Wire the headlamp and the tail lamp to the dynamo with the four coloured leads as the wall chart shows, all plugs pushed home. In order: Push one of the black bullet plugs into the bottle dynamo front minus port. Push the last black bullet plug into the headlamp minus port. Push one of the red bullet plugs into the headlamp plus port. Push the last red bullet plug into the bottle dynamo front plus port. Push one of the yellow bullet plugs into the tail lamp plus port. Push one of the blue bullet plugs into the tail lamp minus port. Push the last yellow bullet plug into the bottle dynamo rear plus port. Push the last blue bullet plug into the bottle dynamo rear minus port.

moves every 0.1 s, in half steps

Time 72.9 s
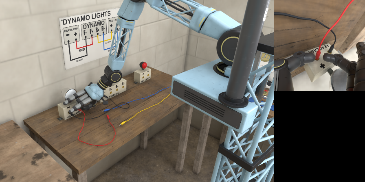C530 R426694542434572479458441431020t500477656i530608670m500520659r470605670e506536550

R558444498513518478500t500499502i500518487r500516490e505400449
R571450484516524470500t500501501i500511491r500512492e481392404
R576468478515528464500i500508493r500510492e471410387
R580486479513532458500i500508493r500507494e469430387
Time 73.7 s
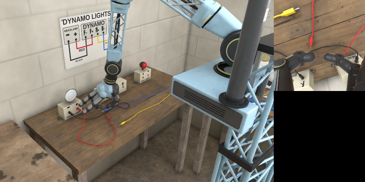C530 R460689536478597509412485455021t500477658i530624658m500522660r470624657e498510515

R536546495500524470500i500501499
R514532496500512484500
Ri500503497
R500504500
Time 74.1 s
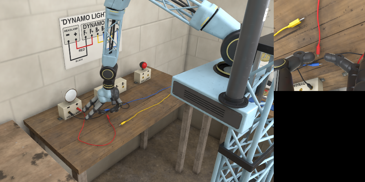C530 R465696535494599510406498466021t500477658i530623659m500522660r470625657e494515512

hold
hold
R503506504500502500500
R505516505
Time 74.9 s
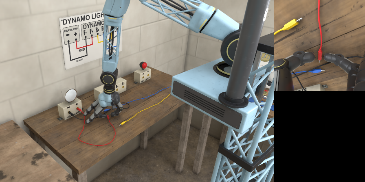C530 R465703536494599510405498468021t500477658i530622659m500522660r470625656e490522513

R500524500
R500514500
R500506500r500499501
hold
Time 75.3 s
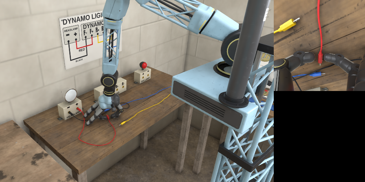C530 R465707536494599510405497468021t500477657i530622659m500521660r470625656e489525513

hold
Rt500499501m500499500
hold
Rt500502501i500502498m500497501
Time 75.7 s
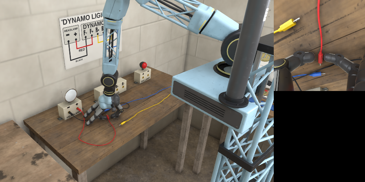C530 R465707536494599510405497468020t500477657i530622659m500521660r470625656e489525513

Rt500504501m500495501
hold
Rt500504500m500495500
Ri500503497m500495500
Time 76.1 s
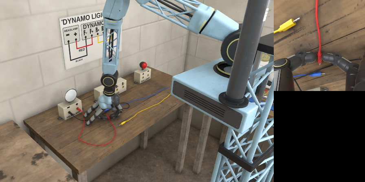C530 R465707536494599510405497468011t500481657i530622660m500515660r470625656e489525513

Rt500503500m500495500
Rm500495500
Rt500499500m500499500
Rt500506497i500501499m500489494r500496504
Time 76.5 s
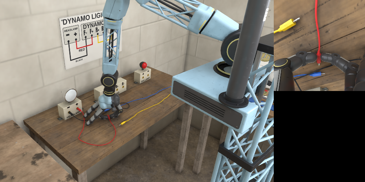C530 R465707536494599510405497468007t500482657i530622660m500513660r470625656e489525514

Rt500513493i500498502m500478486r500493506
Rt500518489i500494505m500472480r500493506
Ri500491507r500492506
R502490502t500517490i500490508m500473481r500492506
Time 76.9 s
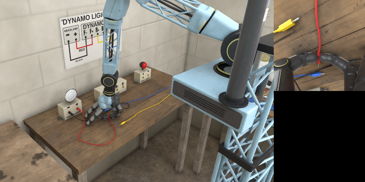C530 R465707536493599510405497468003t500484656i530619662m500511659r470619662e489525514

R504468503t500517490i500491507r500492506
R508452511500496500500i500492506r500492506
R511448521495490509500t500518489i500495504m500472480r500492505
R516452528492486515500r500492505
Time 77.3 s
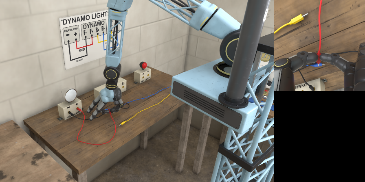C530 R466698538490599509407494465003t500485657i530610669m500511659r470610668e495517518

R516454532490484517500r500492505
R516462530492486515500i500499500r500492505
R516476526492488513500i500498501r500492504
R516488526491488511500i500497502r500494503
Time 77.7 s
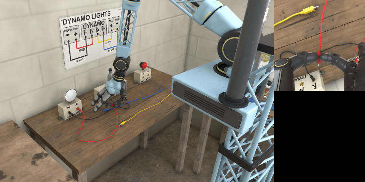C530 R470690545478598501413481455002t500485657i530607671m500511660r470599674e509510536

R518490530491490511500i500495503r500496502
R518490530491490511500i500496502r500496502
R516490528491490511500i500499501
R516492528492490513500i500498501
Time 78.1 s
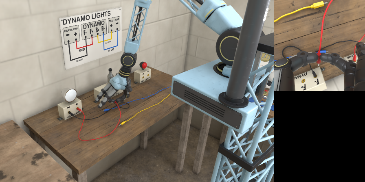C530 R473688551470595494418472450002t500485657i530604673m500511660r470595676e525511554

R516494528491490511500
R518500526491490509500i500501499
R517504524491490509500i500500499
R517506524491492511500i500499500
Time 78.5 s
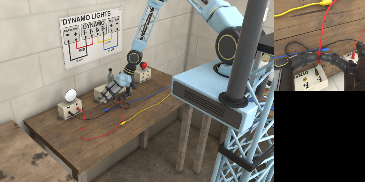C530 R476687556465593487424464446003t500485657i530603673m500511660r470595677e544516571

R517504524491492511500
R515504524491490509500i500495502
R516504526491490509500
R518506526491492509500i500495502
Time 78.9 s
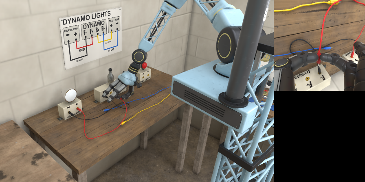C530 R480688562460589479431455443003t500485657i530597675m500511660r470595677e567529586

R516508526491492509500e612580550
R514518528489490512500e615600545
R512526531487486512500e616618539
R514530532487486512500e607626528
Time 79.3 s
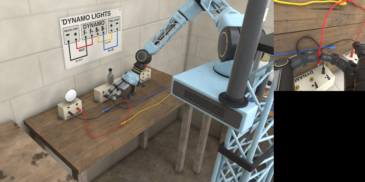C530 R482692568456584468440446441003t500485657i530596676m500511660r470595677e591548596

R512530531487488512500e589612516
R505530524491492509500e549588508
R494528519
R493518509
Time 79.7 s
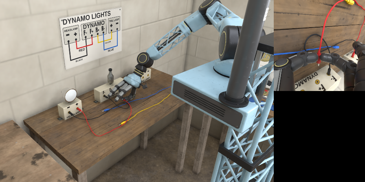C530 R483697573453580462446440441003t500485657i530595676m500511660r470595677e603567598

R496508503
hold
hold
hold
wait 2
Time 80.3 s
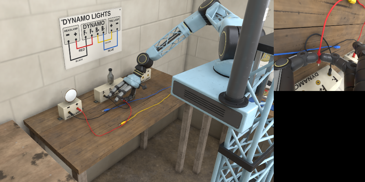C530 R483698573453580462446440441003t500485657i530595676m500511660r470595677e603568598

R500500498
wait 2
R500498500
hold
R493498507498500500500
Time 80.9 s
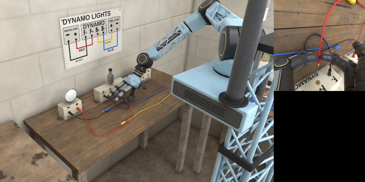C530 R482698573453580462446440441003t500485657i530595676m500511660r470595677e602567598

R475496524498498498500
R461494538498498498500
R455498540
R459500538
